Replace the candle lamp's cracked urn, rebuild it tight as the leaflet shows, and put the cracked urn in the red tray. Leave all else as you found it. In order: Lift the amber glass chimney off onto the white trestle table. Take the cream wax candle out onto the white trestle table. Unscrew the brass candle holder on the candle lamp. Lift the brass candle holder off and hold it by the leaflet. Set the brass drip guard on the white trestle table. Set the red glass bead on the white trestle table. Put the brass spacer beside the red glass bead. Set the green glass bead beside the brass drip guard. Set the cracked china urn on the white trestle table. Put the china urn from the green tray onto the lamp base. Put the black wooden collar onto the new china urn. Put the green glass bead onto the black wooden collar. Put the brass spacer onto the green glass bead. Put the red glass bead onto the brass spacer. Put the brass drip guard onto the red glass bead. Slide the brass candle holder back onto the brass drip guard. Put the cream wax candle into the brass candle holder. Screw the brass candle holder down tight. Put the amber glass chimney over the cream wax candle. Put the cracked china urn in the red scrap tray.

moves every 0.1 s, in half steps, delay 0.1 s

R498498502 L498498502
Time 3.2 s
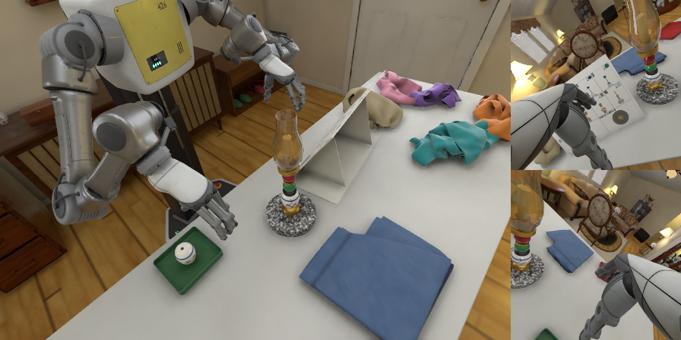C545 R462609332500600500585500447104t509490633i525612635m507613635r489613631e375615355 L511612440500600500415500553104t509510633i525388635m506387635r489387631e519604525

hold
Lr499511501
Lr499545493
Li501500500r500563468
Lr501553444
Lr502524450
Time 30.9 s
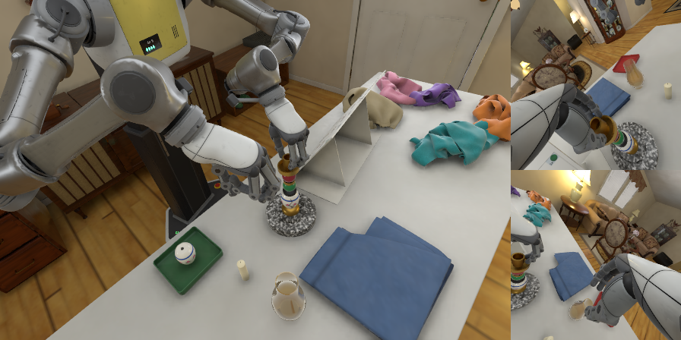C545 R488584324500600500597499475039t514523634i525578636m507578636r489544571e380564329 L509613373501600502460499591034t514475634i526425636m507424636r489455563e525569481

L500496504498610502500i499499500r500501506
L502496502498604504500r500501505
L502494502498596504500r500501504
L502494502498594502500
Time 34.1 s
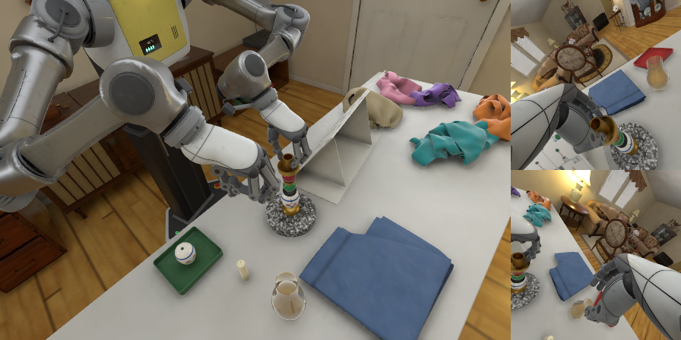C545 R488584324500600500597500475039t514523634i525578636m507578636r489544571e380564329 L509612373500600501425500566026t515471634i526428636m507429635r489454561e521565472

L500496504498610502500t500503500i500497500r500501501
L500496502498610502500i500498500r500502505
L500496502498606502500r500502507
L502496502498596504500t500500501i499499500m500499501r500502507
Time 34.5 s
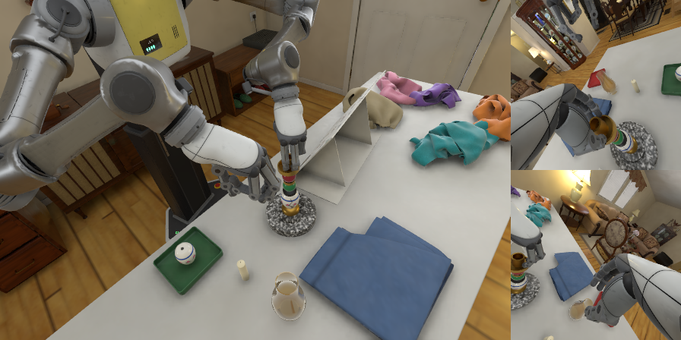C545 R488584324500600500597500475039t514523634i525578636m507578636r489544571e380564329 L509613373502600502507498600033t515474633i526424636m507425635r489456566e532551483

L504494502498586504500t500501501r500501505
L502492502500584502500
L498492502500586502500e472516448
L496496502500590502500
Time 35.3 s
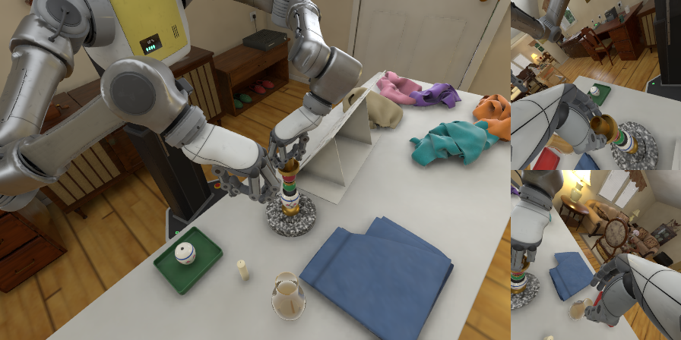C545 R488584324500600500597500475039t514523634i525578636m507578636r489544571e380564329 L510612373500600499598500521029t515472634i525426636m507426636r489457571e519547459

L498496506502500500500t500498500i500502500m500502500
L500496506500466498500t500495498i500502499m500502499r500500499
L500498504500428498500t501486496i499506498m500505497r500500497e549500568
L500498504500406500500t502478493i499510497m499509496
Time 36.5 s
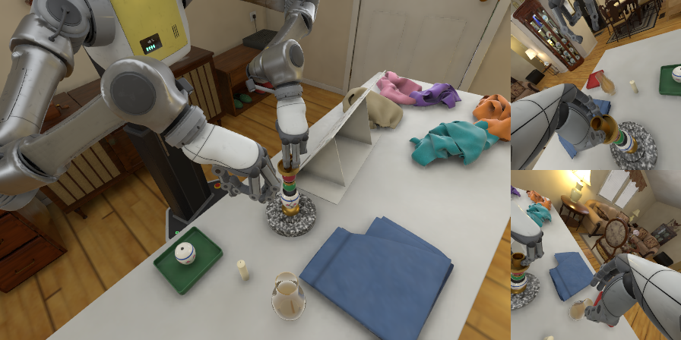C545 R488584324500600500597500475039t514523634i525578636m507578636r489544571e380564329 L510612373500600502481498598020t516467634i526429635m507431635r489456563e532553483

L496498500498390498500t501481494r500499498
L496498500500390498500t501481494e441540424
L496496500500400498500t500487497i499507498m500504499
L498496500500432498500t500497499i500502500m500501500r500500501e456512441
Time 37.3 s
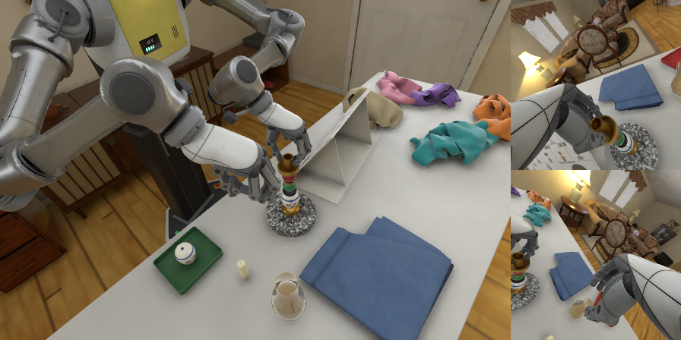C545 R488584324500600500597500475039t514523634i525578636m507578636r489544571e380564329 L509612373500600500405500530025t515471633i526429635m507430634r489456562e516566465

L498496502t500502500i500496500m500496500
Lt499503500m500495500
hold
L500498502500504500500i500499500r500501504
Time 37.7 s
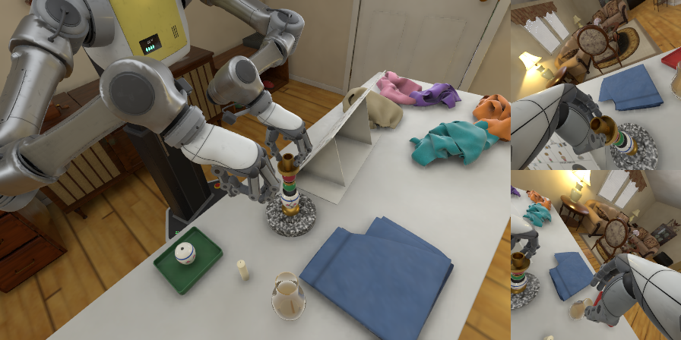C545 R488584324500600500597500475039t514523634i525578636m507578636r489544571e380564329 L509612373500600500405500530032t515473634i526425635m507425634r489456562e516566465

L500498502500514500500m500499501r500501506
L500498502500532500500t500501501r500501506
L500498502500566500500r500500505e541476545
L502498504500594500500
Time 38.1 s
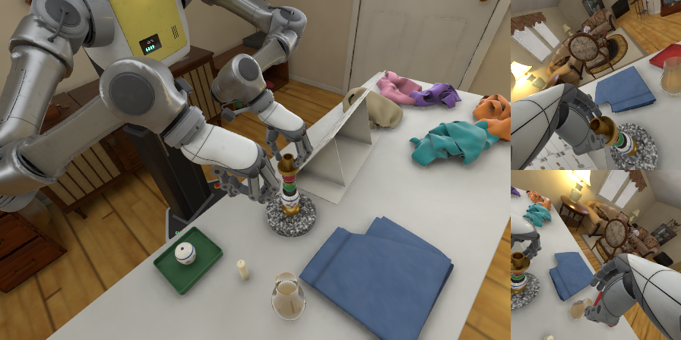C545 R488584324500600500597500475039t514523634i525578636m507578636r489544571e380564329 L509612372500600501416500555034t514475634i526424635m507424635r489457569e521563470

L502498506500606500500m500499500r500500502
L500498506498608502500e548454562
L498496504498608504500r500500501
L500496504500604504500
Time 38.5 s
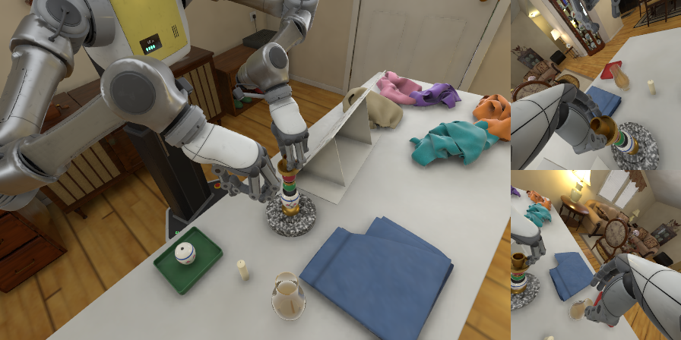C545 R488584324500600500597500475039t514523634i525578636m507578636r489544571e380564329 L509612373501600501482499598034t514475634i526424635m507424635r489457571e531553482

L500496502498592504500
L502496502498582502500
L502496502500578502500
L500494502500578502500e481508462
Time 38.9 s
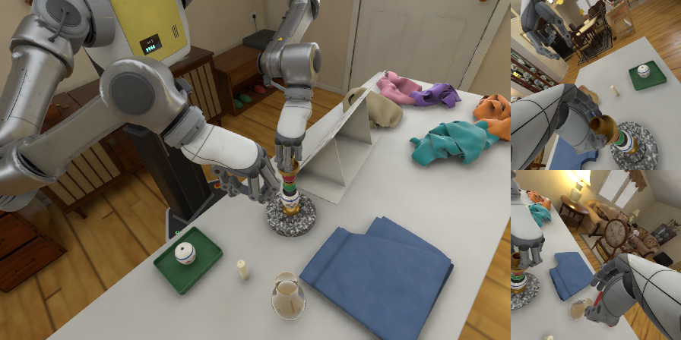C545 R488584324500600500597500475039t514523634i525578636m507578636r489544571e380564329 L510613373502600501539498592034t514475634i526424635m507423635r489457571e533541480

L498494502500580502500e467550453
L498496504500590502500
L496498504502598502500t500498500i500501500m500501500
L492498503502578502500t501494500i500505500m500505500
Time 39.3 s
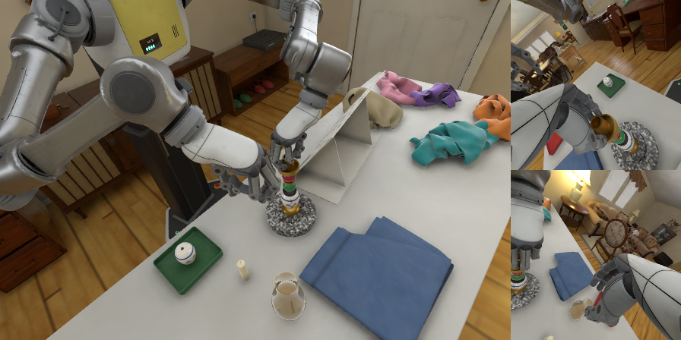C545 R488584324500600500597500475039t514523634i525578636m507578636r489544571e380564329 L510612373501600499587499550034t514474634i526424635m507423635r489457571e527546471

L492496503502548502500t501494500
L496496506502514500500t501495500i500505500m500505500
L498496506502486500500t500498499i500501500m500501500
L502498506500448500500t501492498i499502499m500502499r500500498e535496545
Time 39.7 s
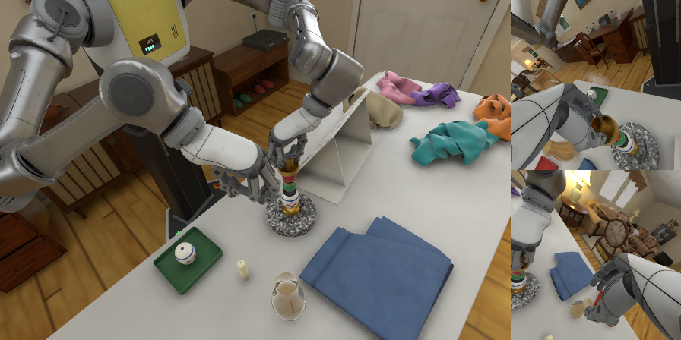C545 R488584324500600500597500475039t514523634i525578636m507578636r489544571e380564329 L510612372500600500596500527025t515470635i526429636m507429635r489457571e521547461

L500498504500412498500t501491498i499503499r500500497
L500496506500404500500t500492498i499504499m500502499r500500497
L498496504498412502500t500492498i499506499m500503499r500500497
L496498502498418500500t500491497i499507498m500504498r500500497e523490546
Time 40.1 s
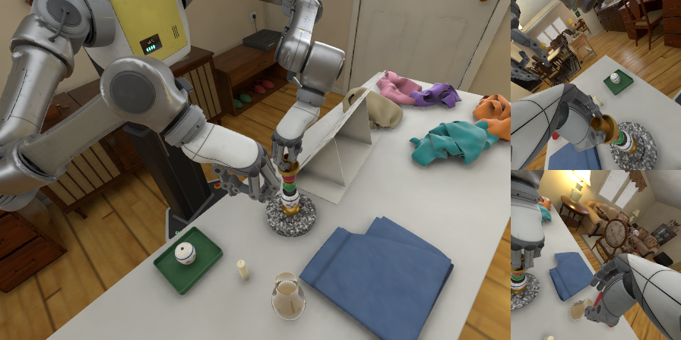C545 R488584324500600500597500475039t514523634i525578636m507578636r489544571e380564329 L510612373501600502559498580022t516468634i526428635m507430635r489457568e531543477

L496498502496418500500t500490497i499508498m500504498r500500497
L496498504496418500500t500488497r500499497e504542528
L496498504498410500500t501486496i499507498m500504499r500499497
L496498502498400500500t501487496r500499497
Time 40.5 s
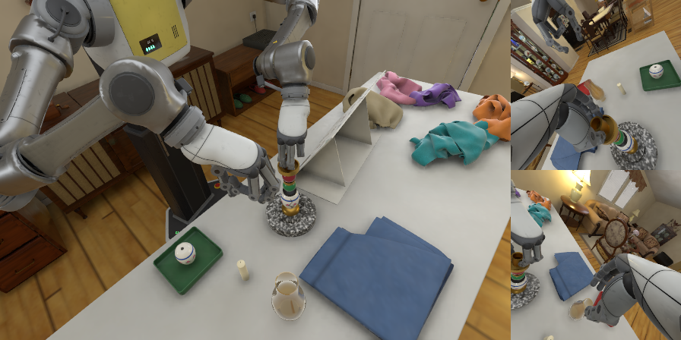C545 R488584324500600500597500475039t514523634i525578636m507578636r489544571e380564329 L510612373500600502499498600021t516468634i526430635m507431634r489456564e532550483

L496496500496392498500t500487497
L496496500498390498500t500487497r500499498
L496496500498390498500t500487496e447542430
L498498500500390498500t501486496r500498499
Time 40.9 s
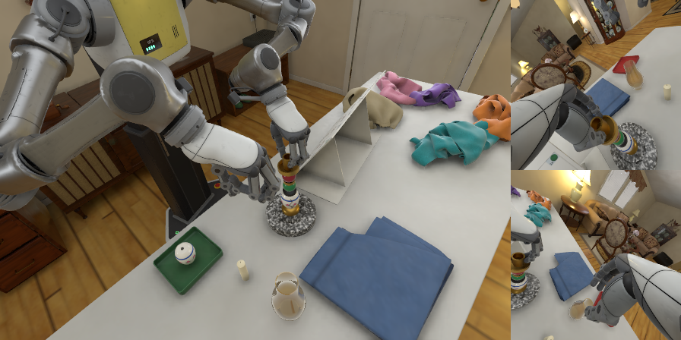C545 R488584324500600500597500475039t514523634i525578636m507578636r489544571e380564329 L510612373499600500434499575022t515468634i526430635m507431634r489455561e527561478

L498496500502408498500t500493498i499503499m500502499r500499500e443516424
L498496500502442496500t500499500i500499500m500499500r500501501e468488446
Lt500501500e490478471
L500496502500506498500i500499500m500499500
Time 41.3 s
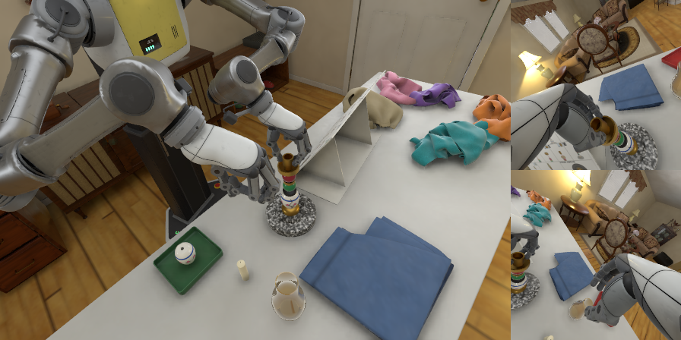C545 R488584324500600500597500475039t514523634i525578636m507578636r489544571e380564329 L509612373500600500404500528024t515470634i526430635m507430634r489455561e517563464

L500498504500540498500i500498500m500499500
L500498504500578500500t500500499
L500498504500602500500t499504500i500495500m500495500
L500498506500610502500i500497500
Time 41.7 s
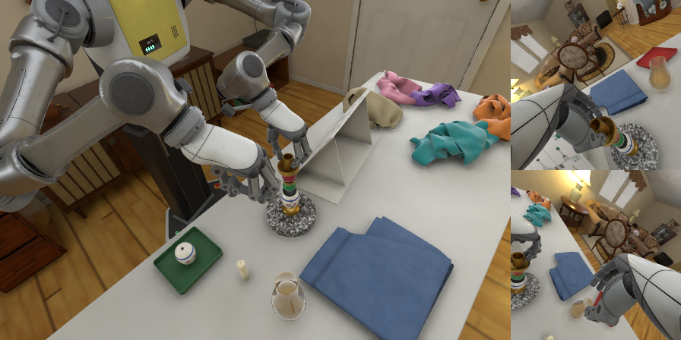C545 R488584324500600500597500475039t514523634i525578636m507578636r489544571e380564329 L509612372501600501430500571029t515472634i526427635m507428634r489455562e525559474

L500498504500610502500m500497500
L500498504498610502500i500499500r500501505
L500496504498604502500m500500501r500501506
L502494502498590504500m500499501r500501506
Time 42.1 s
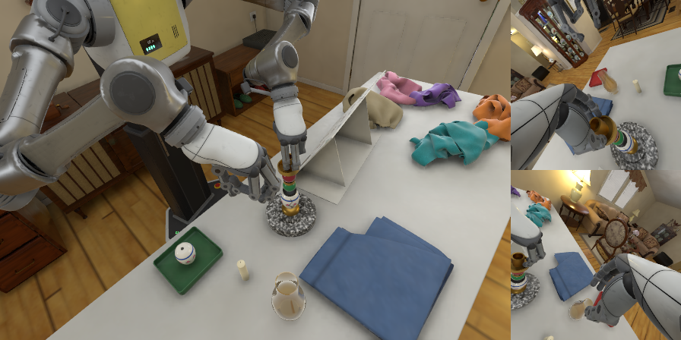C545 R488584324500600500597500475039t514523634i525578636m507578636r489544571e380564329 L509613373502600502495499600034t514475634i526425635m507425634r489456564e532552482

L504494502498578504500r500500505
L504494502500576502500
L500494502500578502500
L496494502500580502500r500500501e469538452
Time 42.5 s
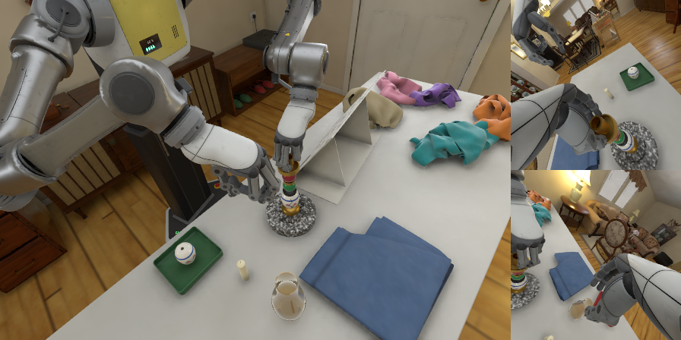C545 R488584324500600500597500475039t514523634i525578636m507578636r489544571e380564329 L510612373501600500559499580035t514475634i526424635m507424635r489456570e532540477

L496498502500590502500
L496498502502600502500t500498500m500502500
L494496504502578502500t501494500i500503501m500505500
L492496503502544502500m500505500
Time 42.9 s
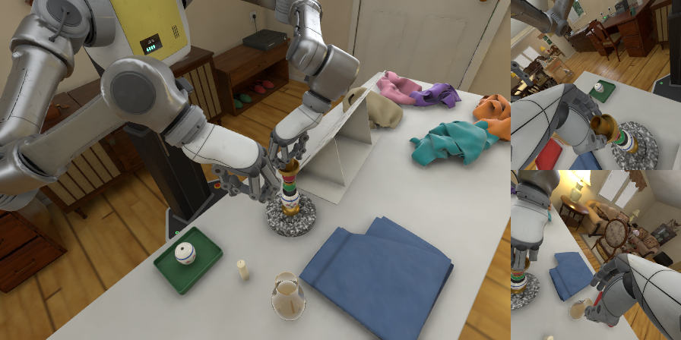C545 R488584324500600500597500475039t514523634i525578636m507578636r489544571e380564329 L510612372500600499594500533033t514474634i526424635m507425635r489456571e524546465

L496496506502510500500t501495500i500504500m500505500
L498498506502482500500t500499500i500502500m500501500e505496510
L502498506500444498500t500495499i499503499m500501499r500500499
L500498504500412498500t501490497i499504499m500503498r500500497
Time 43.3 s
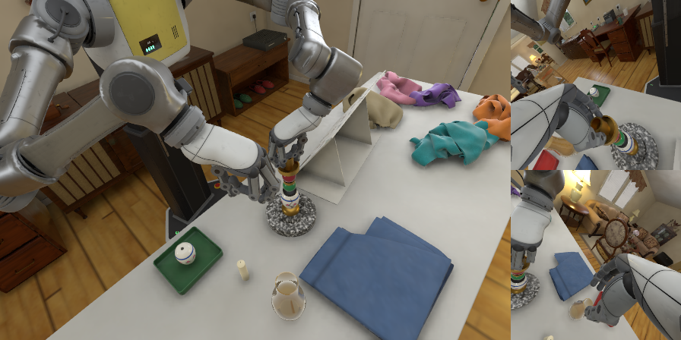C545 R488584324500600500597500475039t514523634i525578636m507578636r489544571e380564329 L510612372501600500591499541025t515470634i526428636m507430635r489456571e524545465

L498498506498406500500t501486496i499507498m500506498e549476576
L498496504496414502500t501488496r500500497
L496496504498420502500t501488497i499508498m500506498r500500497
L496496504498422502500t501487497r500500497e515504535
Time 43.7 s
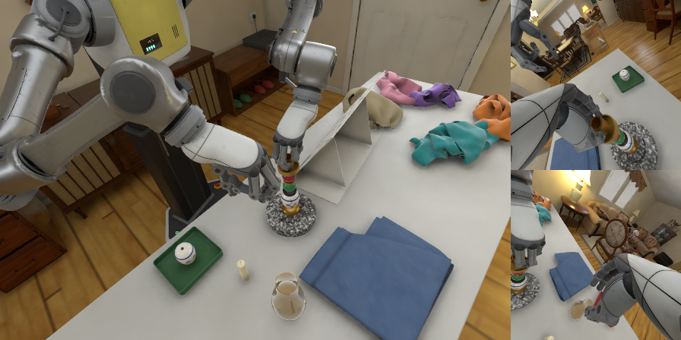C545 R488584324500600500597500475039t514523634i525578636m507578636r489544571e380564329 L510612373501600502546498589022t516468634i526429635m507431635r489456567e533538478

L494496504498424500500t501487497r500499497
L494498504498418500500t501486496r500499497
L494498502496404500500t501486496r500499497
L496496502496394498500t501487496r500499497
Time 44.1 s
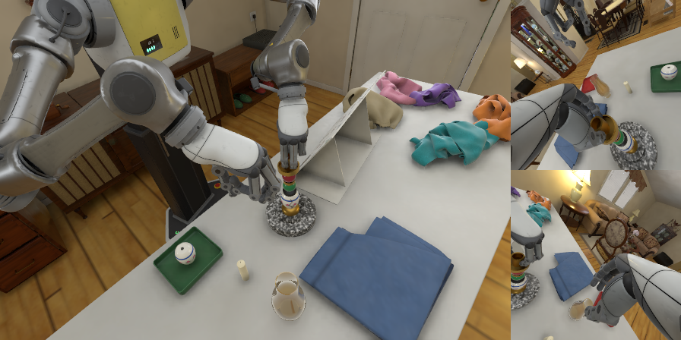C545 R488584324500600500597500475039t514523634i525578636m507578636r489544571e380564329 L510612373500600502493498600021t515468634i526430635m507432634r489455563e533545482

L496496500498392498500t501487496
L496496498500390498500t501487496r500499498
L496496498500390498500t501486496r500499499e440536419
L496496500500402496500t500491498i499503499m500502499
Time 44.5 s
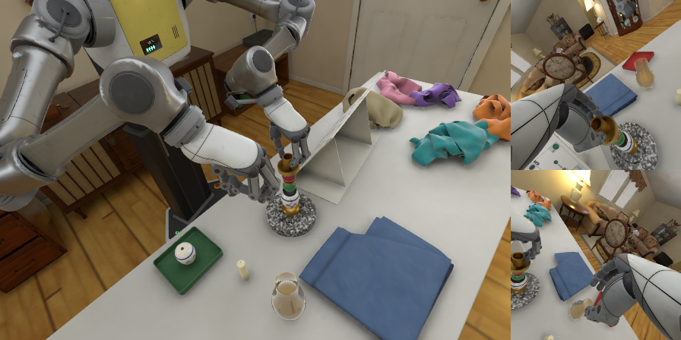C545 R488584324500600500597500475039t514523634i525578636m507578636r489544571e380564329 L510612373498600500416498555022t515469634i526431635m507432634r489454560e523560470

L498496500500434496500t500498500i500499500m500501500r500500501e456510443
L498496500500470498500t500500499m500499500r500501501e482490469
L500496502500500498500t500501500i500499500
L500496502500532498500i500498500m500499500
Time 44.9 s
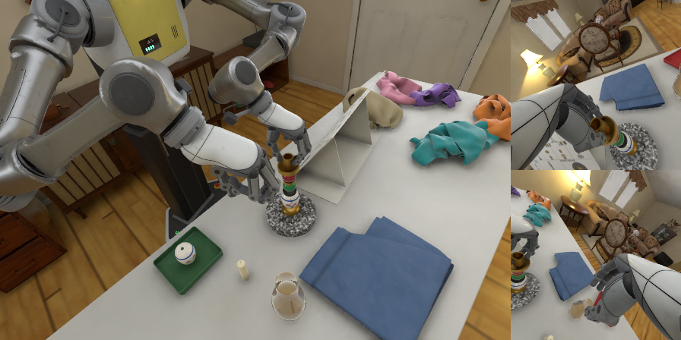C545 R488584324500600500597500475039t514523634i525578636m507578636r489544571e380564329 L509612373500600500404500530025t515471634i526430635m507430635r489455561e518561464

L500496502500572498500m500499500e543474547
L500498504500598500500t500503500i500495500m500496500
L500498506500608502500t499503499i500497500
L500498506500610502500e544456561
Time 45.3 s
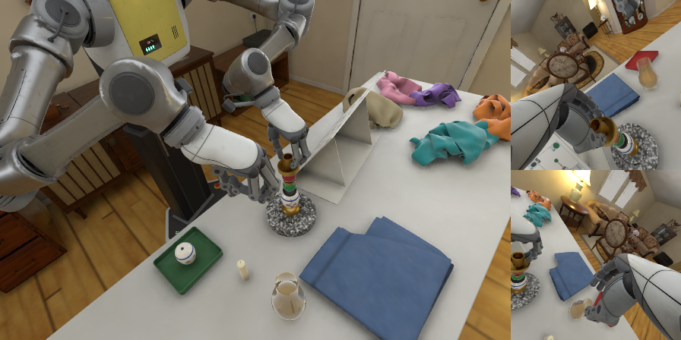C545 R488584324500600500597500475039t514523634i525578636m507578636r489544571e380564329 L509612373501600501443499582031t515473634i526425635m507427635r489455561e528555476

L500496504498610502500t500501500i500499500m500498500r500501504
L500496502498604504500m500498500r500501506
L502494502498590504500r500501506
L502494502498576502500r500501506
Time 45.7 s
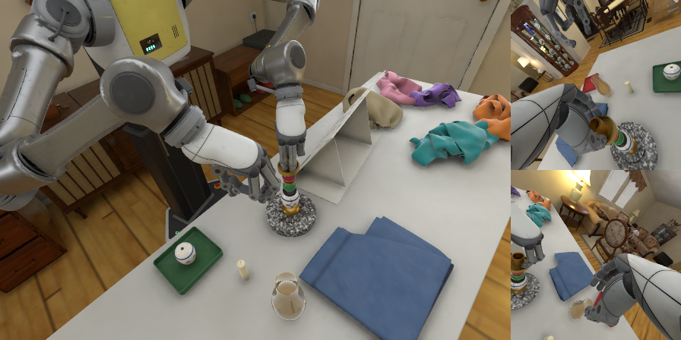C545 R488584324500600500597500475039t514523634i525578636m507578636r489544571e380564329 L509612373501600501509499600034t514475634i526424635m507425635r489456566e533544481

L504494502498572502500
L502494502500572502500e484510469
L498494502500574502500r500500501e475564462
L496498504502582502500
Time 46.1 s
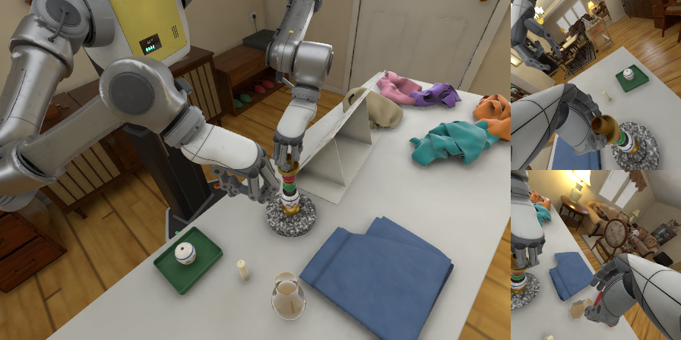C545 R488584324500600500597500475039t514523634i525578636m507578636r489544571e380564329 L510612372501600500565499576034t514475634i526424635m507424635r489457571e531541475

L498498504502596502500
L494496502500590502500t500497500i500502500m500502500
L492496501502562502500t501496500i500504500m500504500
L494498506502532500500t501496500
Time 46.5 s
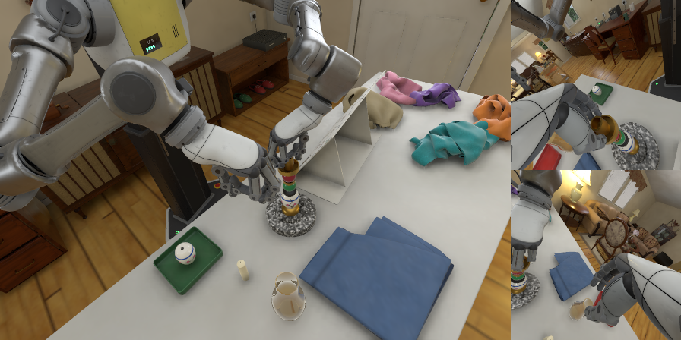C545 R488584324500600500597500475039t514523634i525578636m507578636r489544571e380564329 L510612372500600499597500525030t515472634i526426635m507426635r489457571e520546460

Lt501496500i500504500m500504500
L499498508t500501500i500504500m500504500
Lt500497499i499500500m500501500
Lt500493498i499501499m500501499r500500498
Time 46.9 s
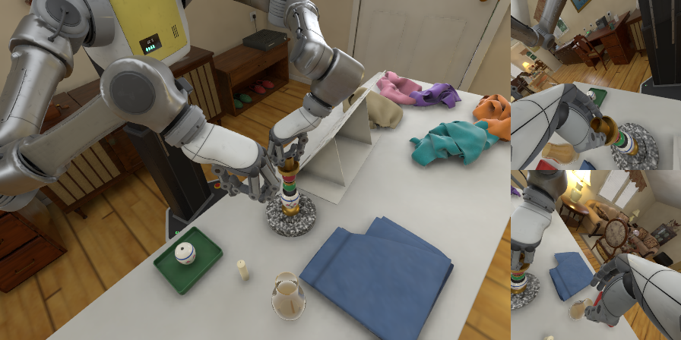C545 R488584325500600500597500475039t514523634i525578636m507578636r489544571e380564329 L510612373500600499598500520025t515471634i526430635m507430635r489457571e519546459

L498498502500496500500t501487497i499504499m500504498r500500497
L498496502500486500500t501488497i500505499r500500497
L498496504500464500500t501488497i500506499m500505499r500500497
L498498504500434500500t501488497r500500497e544494559
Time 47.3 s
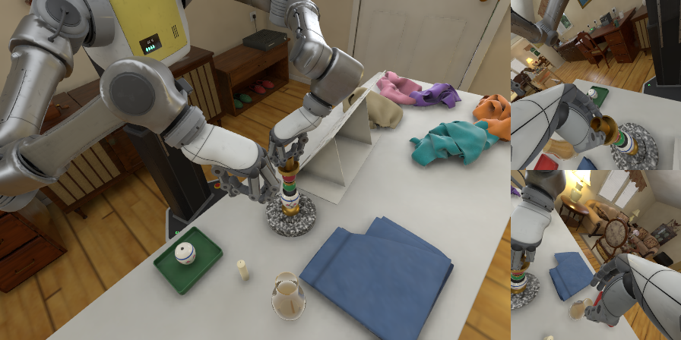C545 R488584324500600500597500475039t514523634i525578636m507578636r489544571e380564329 L510612373500600500594500534022t515469633i526430635m507431634r489457568e522546463

L500496504500416500500t501488497r500500497
L500496504498410500500t501487497r500499497
L500498504498412500500t501488497r500499497
L498498504498416500500t501488497r500499497e521488540
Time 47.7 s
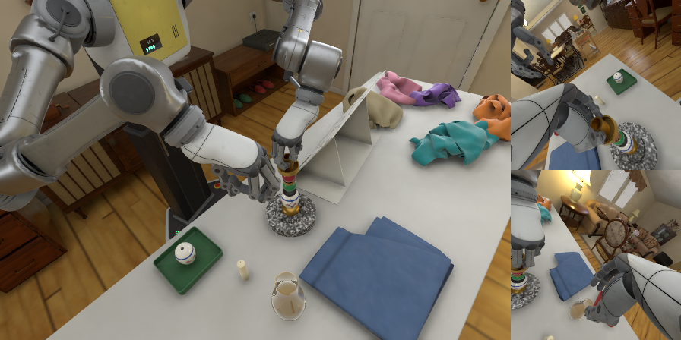C545 R488584324500600500597500475039t514523634i525578636m507578636r489544571e380564329 L510612373501600502554498584022t516468634i526430635m507431635r489456564e532540477

L498498502498420500500t500488497i499506498
L498498502496418500500t500488497r500499498
L496498504496410500500t501487496
L498498502498406498500t501487497r500498499
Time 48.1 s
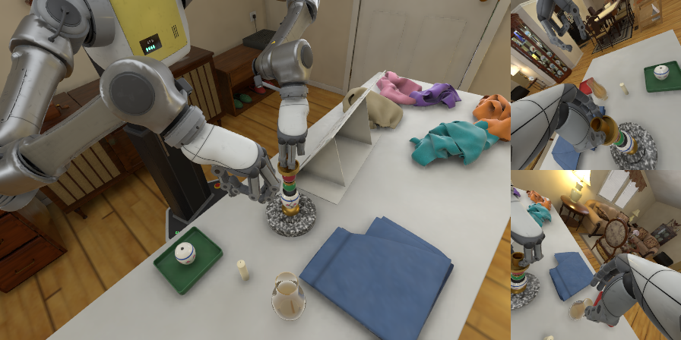C545 R488584324500600500597500475039t514523634i525578636m507578636r489544571e380564329 L510612373499600501493499600022t515468634i526430635m507431635r489455561e533547483

L498498502498406498500t501488497
L498498500498406498500t501488497
L498498500500406498500t501488497
L498498500500406498500t501487496e449532430
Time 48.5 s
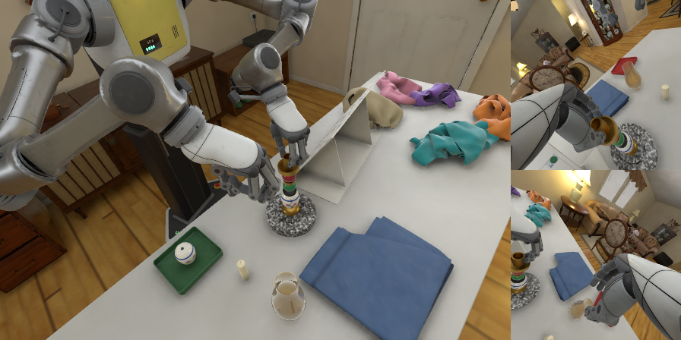C545 R488584324500600500597500475039t514523634i525578636m507578636r489544571e380564329 L509612373499600500430499571022t515469634i526431635m507431635r489453560e526559475

L498498500502408498500t501490497i499504499
L500496502502430498500t500496499i500501500m500501500
L498496502502460496500t500500501i500499500m500499500e475494462
L500498502502492496500t500501500
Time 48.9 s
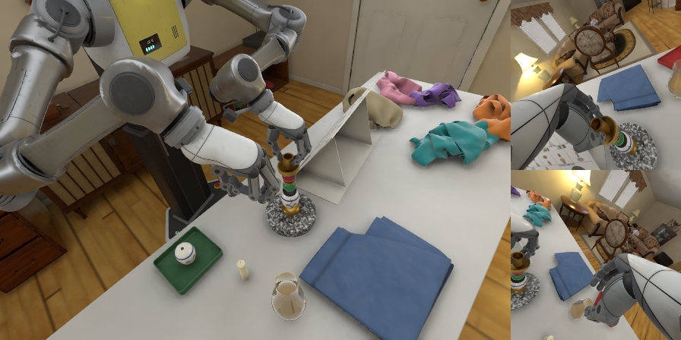C545 R488584324500600500597500475039t514523634i525578636m507578636r489544571e380564329 L509612373499600500404499528024t515470634i526430635m507430635r489453560e517563464

L500498502500518498500i500499500m500499500
L500498502500554500500t500500499i500498500m500499500e534480535
L500498504500590500500t500502500i500497500m500497500
L500498506500606500500t499503500i500497500m500496500e555462570
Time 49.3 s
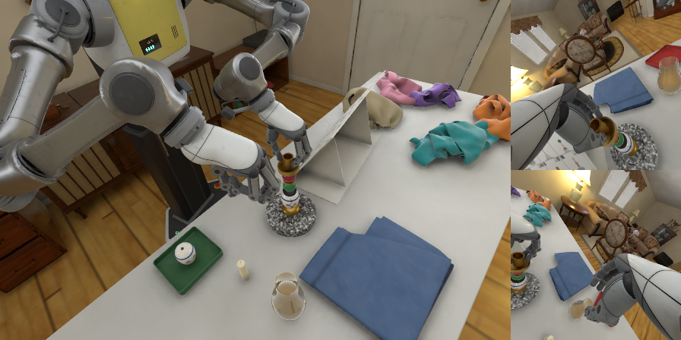C545 R488584324500600500597500475039t514523634i525578636m507578636r489544571e380564329 L509612372500600501416500554026t515471634i526428635m507428635r489453560e521560468

L502496506500608500500t499503500m500497500
L502496504500610502500m500498500r500502503
L500496502498610504500i500498500m500499500r500501505e530432530
L500496502498596504500m500499500r500501506
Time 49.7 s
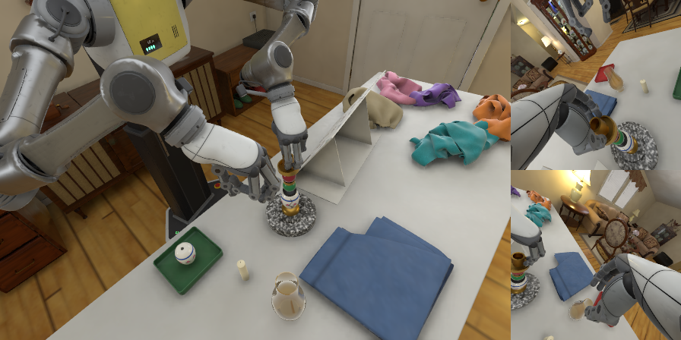C545 R488584324500600500597500475039t514523634i525578636m507578636r489544571e380564329 L509612373501600502493498600033t514474634i526426635m507425635r489455563e533546481

L504494502498580502500r500501506
L504494502498572502500r500501505
L504494502500572502500r500502504e486492467
L500494500500574502500e478546468
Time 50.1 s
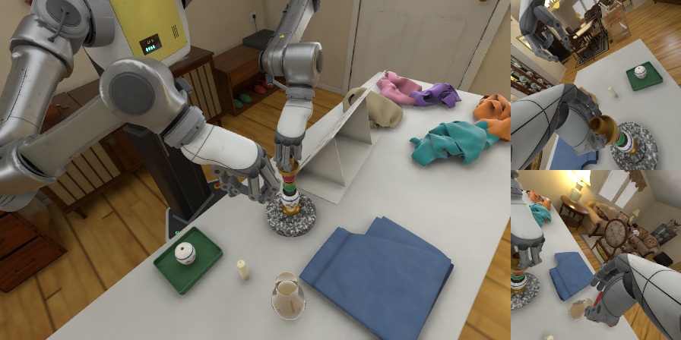C545 R488584324500600500597500475039t514523634i525578636m507578636r489544571e380564329 L510612373502600501543499590034t514475634i526424635m507424635r489456569e533536479

L496496502500578502500e467568455
L498498504502590502500
L496498504502598502500t500499500m500501500
L492496503502576502500t501496500i500503500m500505500
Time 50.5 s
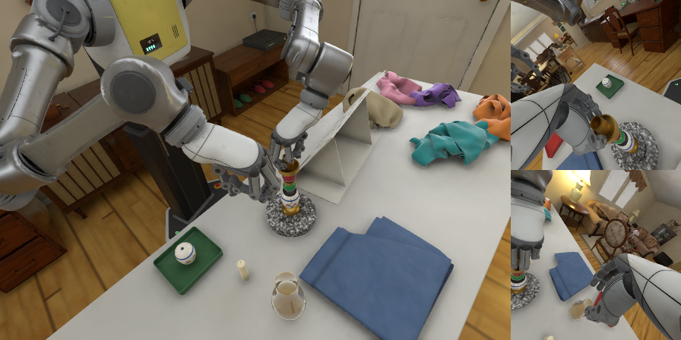C545 R488584324500600500597500475039t514523634i525578636m507578636r489544571e380564329 L510612372501600499588499547034t514475634i526424635m507424635r489457571e527545470

L494496504502540500500
L498496506502506500500t501496500i500503500m500505500
L499496508502478500500t501497500i500503500m500503500
L502498506500440498500t500501500i500503500e540496555
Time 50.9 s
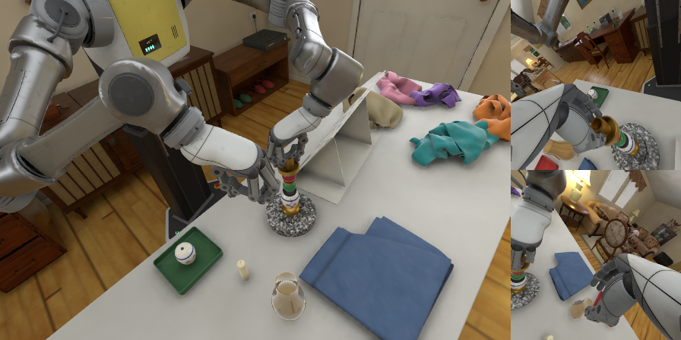C545 R488584324500600500597500475039t514523634i525578636m507578636r489544571e380564329 L510612372500600500595500530025t515471634i526428635m507430635r489457571e521547462

L500498504500410498500i500503500m499500500
L500496506498406500500t500497499i499500500m500502499
L498496504498414502500t501490498i499502499m500504498r500499498
L498498504498418502500t501485497i499505499m500507498r500500497
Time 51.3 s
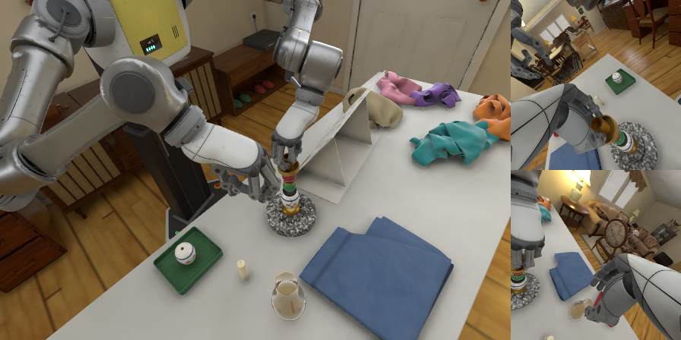C545 R488584324500600500597500475039t514523634i525578636m507578636r489544571e380564329 L510612373501600502557498582024t515470634i526429635m507430635r489457571e531542477

L496498504498420500500t501487497i499505499r500500497e513508535
L494498504496420500500t501487497i499505499r500500497
L494498504496412500500t501487497i499506499m500506498r500500497
L494498502498400500500t501487497r500500497
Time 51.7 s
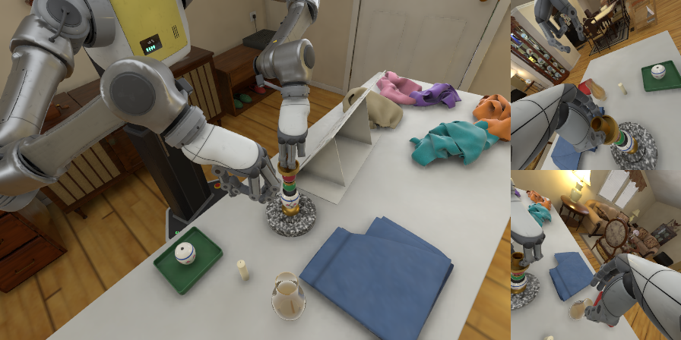C545 R488584324500600500597500475039t514523634i525578636m507578636r489544571e380564329 L510612373500600501497499600021t516468634i526429635m507432635r489456566e533548483

L494498500498392500500t501488497r500499497
L496498500498390498500t501487496i499506498r500499497
L496498498500390496500t501487496r500499497e447540428
L496498498500390498500t501487496
